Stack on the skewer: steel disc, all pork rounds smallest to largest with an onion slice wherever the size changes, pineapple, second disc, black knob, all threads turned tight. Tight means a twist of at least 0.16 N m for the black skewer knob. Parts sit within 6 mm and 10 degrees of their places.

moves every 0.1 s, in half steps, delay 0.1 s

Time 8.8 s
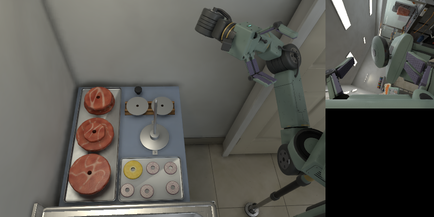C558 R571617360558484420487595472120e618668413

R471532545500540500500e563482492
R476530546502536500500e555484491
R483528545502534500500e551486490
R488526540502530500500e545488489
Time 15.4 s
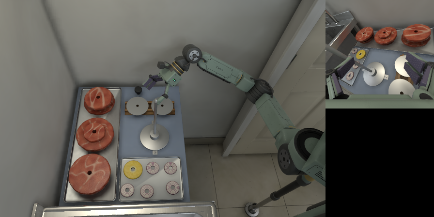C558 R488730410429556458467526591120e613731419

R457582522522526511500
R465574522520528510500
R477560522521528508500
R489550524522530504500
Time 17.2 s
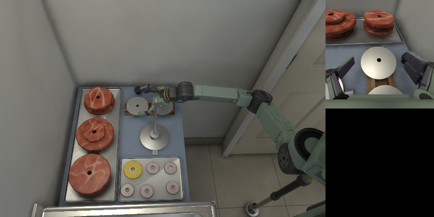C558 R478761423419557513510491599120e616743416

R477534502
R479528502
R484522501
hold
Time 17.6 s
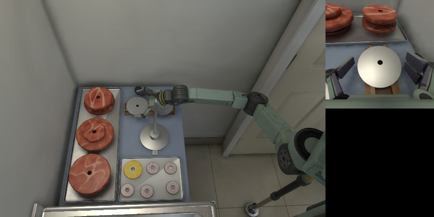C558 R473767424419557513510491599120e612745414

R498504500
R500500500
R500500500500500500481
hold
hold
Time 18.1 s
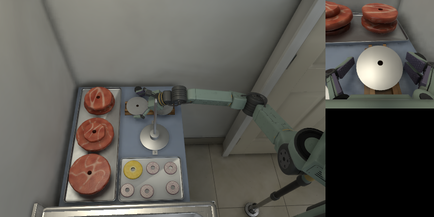C558 R473768424419557513510491599117e612745414

hold
hold
hold
R500500500500500500492
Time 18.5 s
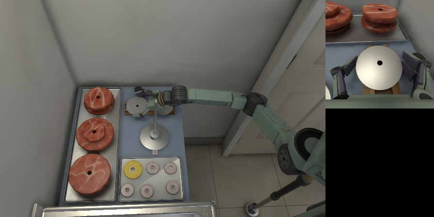C558 R473767424419557513510491599107e612745414

hold
hold
hold
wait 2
R500486500
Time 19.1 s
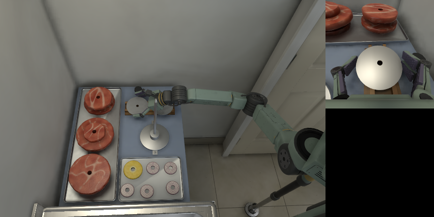C558 R473767424419557513510491599107e612745414

R500468498
R500438492502502500500
R502414482504506501500
R506404471506514501500
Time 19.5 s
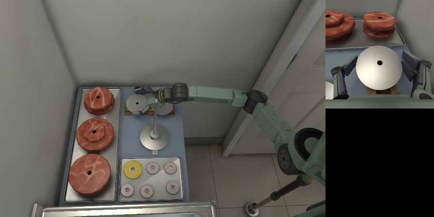C558 R473755422419557515512490599107e611740416

R508404461504518501500
R507400463501514496500
R506394469498508491500
R507392475494502489500
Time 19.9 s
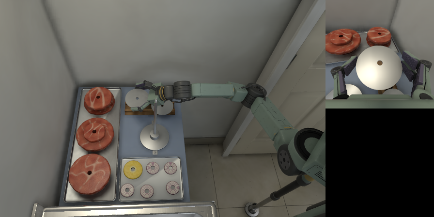C558 R475734414423559524522488597107e605729418

R511394476492494490500
R513394474491488494500
R515396475493484496500
R516398471494482499500
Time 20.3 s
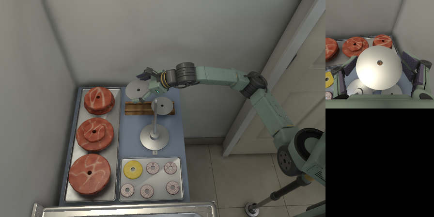C558 R477713409425564516515493599107e601717420

R519398467496480501500
R529406457499476504500
R540420445501474506500
R550446433502474511500
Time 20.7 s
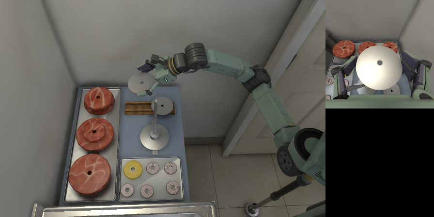C558 R484690399422563500496495600107e602705420

R555474427504476511500
R547508436504482509500
R536530450501488506500e520544502
R520534471500494502500
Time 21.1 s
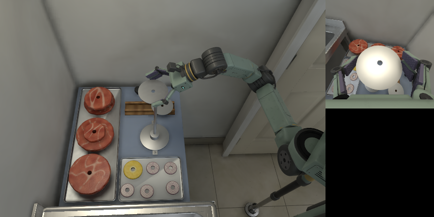C558 R494690385418557491483491598107e608711421

R506526489
R500514498
hold
hold
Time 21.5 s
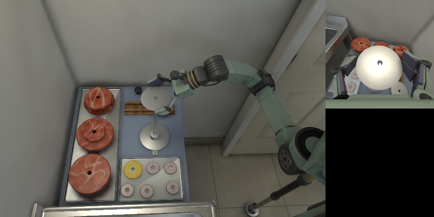C558 R495693383419557490482491598107e609714421

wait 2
R500500502
R502504502
R502506502
R500508500
R500510500
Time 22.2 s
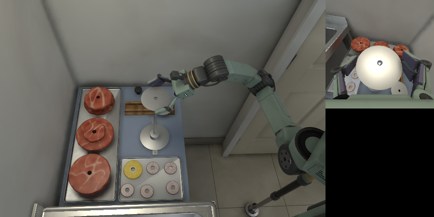C558 R495694384419557490482491598107e609715421

R502510500
R502510500
R500510500
R500508500
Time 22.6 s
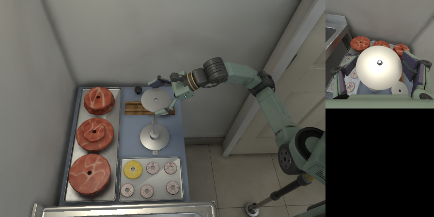C558 R495697384419557490482491598107e610717421

R500504500
R500502498
R500502498
R500502500
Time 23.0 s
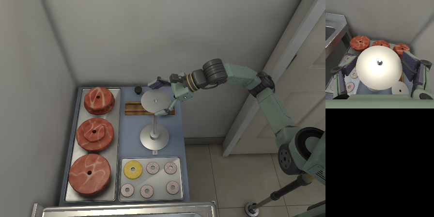C558 R495698384419557490482491598107e610718421

R502502500
R502502500
R500502500
hold
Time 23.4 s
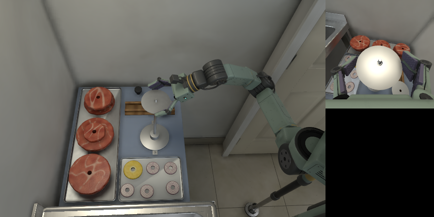C558 R495699384419557490482491598107e610718421

R500502500
hold
hold
R500502500
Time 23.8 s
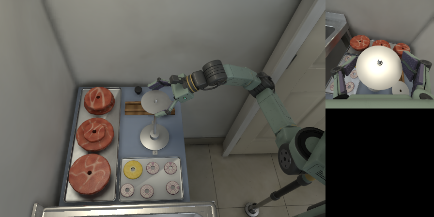C558 R495699384419557490482491598107e610718421

R500514500
R500532500
R500560500
R502584500
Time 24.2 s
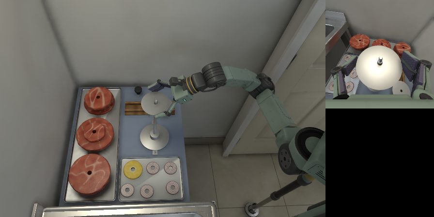C558 R495705384419557490482491598107e612724421

R502600500e523582486
R502604500e526582483
R500608500
R500606500
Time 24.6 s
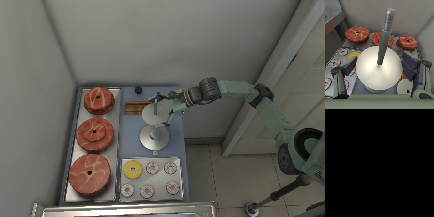C558 R495724384418557490482491598107e617738418

R502610500
R502610500
R502598500
R502584500
